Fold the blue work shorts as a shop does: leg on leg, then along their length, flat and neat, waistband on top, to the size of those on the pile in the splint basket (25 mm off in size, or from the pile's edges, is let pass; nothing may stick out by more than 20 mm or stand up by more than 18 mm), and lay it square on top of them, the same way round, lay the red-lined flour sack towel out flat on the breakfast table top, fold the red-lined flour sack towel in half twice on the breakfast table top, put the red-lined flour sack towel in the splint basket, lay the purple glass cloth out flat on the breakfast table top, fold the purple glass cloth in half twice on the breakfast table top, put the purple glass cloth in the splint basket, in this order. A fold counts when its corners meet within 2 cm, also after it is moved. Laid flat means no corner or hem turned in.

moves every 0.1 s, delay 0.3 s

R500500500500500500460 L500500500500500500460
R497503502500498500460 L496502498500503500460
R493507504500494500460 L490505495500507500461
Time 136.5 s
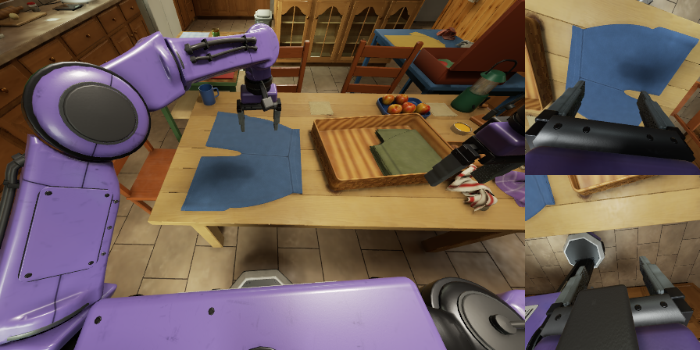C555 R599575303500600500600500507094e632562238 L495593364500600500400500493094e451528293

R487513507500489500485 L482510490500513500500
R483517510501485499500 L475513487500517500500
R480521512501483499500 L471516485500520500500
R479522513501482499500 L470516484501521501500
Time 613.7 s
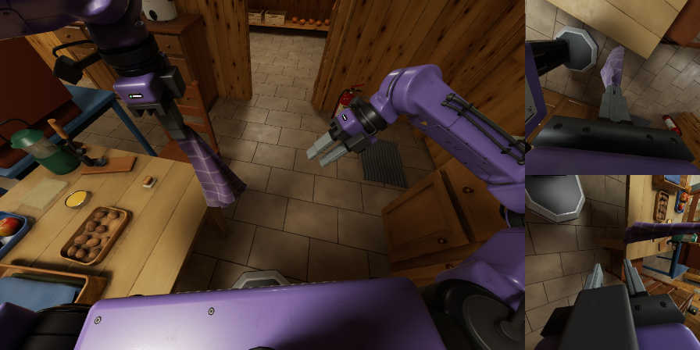C555 R532586325441580492420440499040e624570277 L456560320505600503493497600002e399511254

R499515500486517504500 L507488501501500499500e501502505
R499515500486515505500 L508488501501500498500e500502505
R498515500484514506500 L507488501501500498500e500502505
R498514499483513507500 L507488502501500498500e500502506
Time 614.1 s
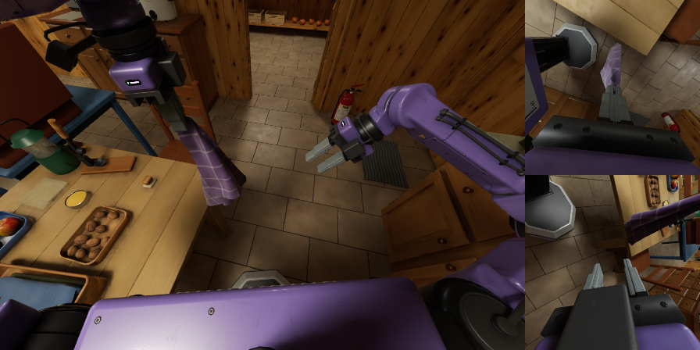C555 R532591325435576494426439526040e626571273 L458556320506600504493496600002e399511256

R498514499482512507500 L507488502502500498500e500502506
R498514499482511507500 L507488501502500498500e501502506
R497514499482511507500 L508488501e501501505
R496513499482511507500 L508487501501500498500e502501506
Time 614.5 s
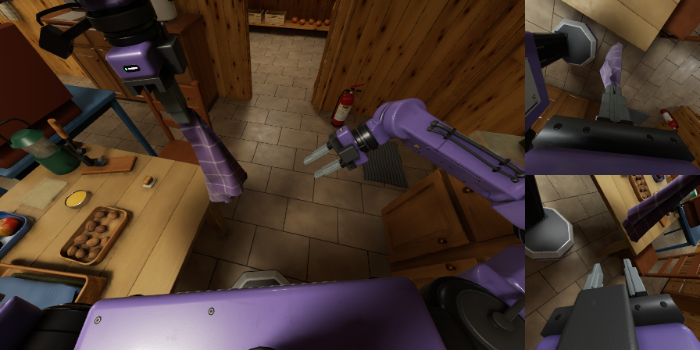C555 R531597325428569491438442553040e628572270 L461551321509599505493495600002e400512258

R496513499482511507500 L508488501501500498500e502501506
R497514500482511508500 L508488501502500498500e502502505
R496514500482512508500 L507489501502500498500e503500504
R496513500482512508500 L507488501502500498500
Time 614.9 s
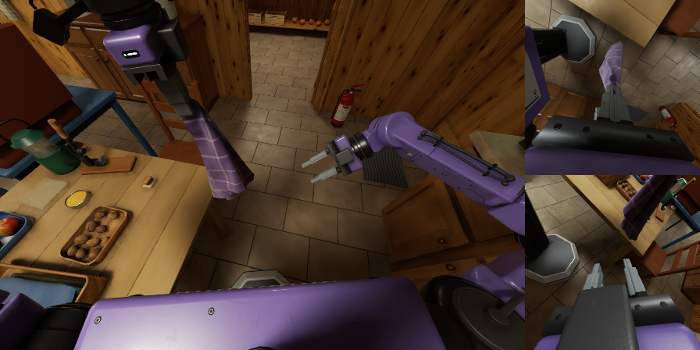C555 R530602325421560487451451572040e628574268 L464547321511599507493494600002e400513260

R496512500482512507500 L508487501501500498500
R496513500482511507500 L508488501501500498500
R495513500482511507500 L509488502501500498500
R495514500482511507500 L508488502502500498500
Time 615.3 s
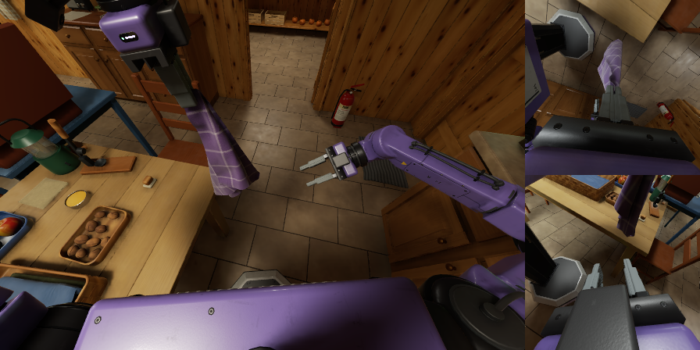C555 R529607325414549487466465588040e628575267 L467543322513599509492492599002e401513261

R495513500482512507500 L508488501502500498500
R495512500483511507500 L508489500502500498500
R495509500486509506500 L507491500
R497507500490507504500 L505493501
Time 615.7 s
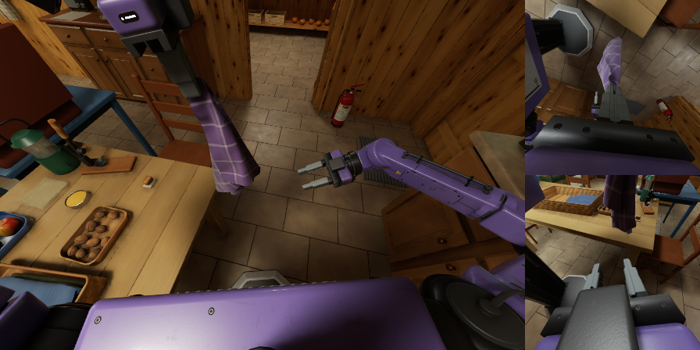C555 R527611325409539489481484597040e629576266 L470538322515598510492491599002e403511262

R498504501 L502496501500500499500
R499502500498502501500
L500500500
hold
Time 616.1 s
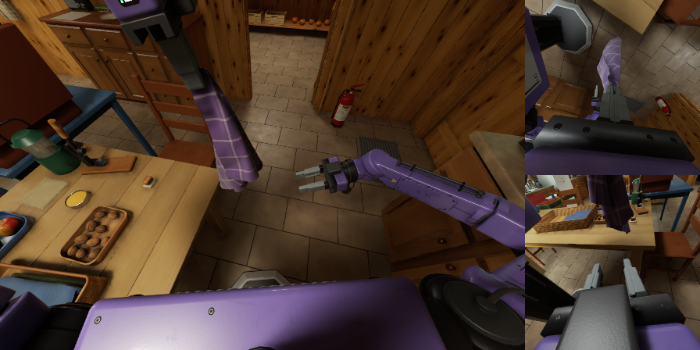C555 R526615325405532493492499600040e629577265 L472535323517598512492490599002e405510262

hold
hold
hold
hold
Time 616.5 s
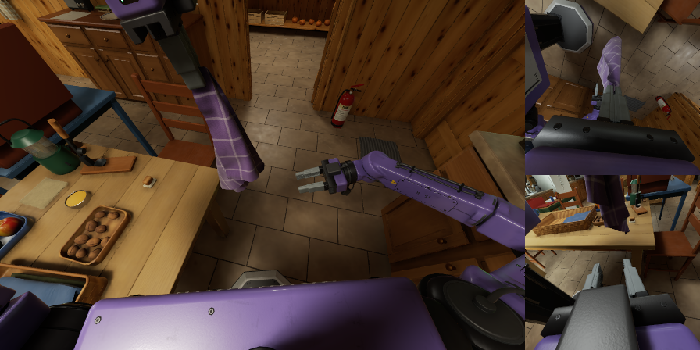C555 R526615325405531494493500600040e629578265 L472535323517598511492490599002e406510262

hold
hold
hold
hold
